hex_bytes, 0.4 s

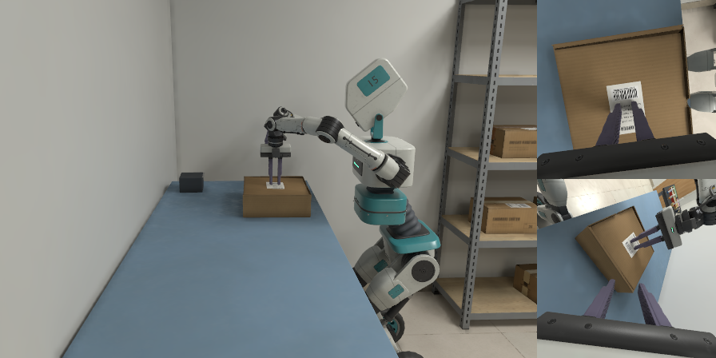R 9 414 2258, -21 61 -76, -60 -70 -39, 51. L 31 503 2010, 0 99 10, 100 0 4, 23. Base. Camera 611, 0 24 97, 100 0 0

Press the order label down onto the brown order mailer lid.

80080080080080080099B80480A85D800800800D1F800800800
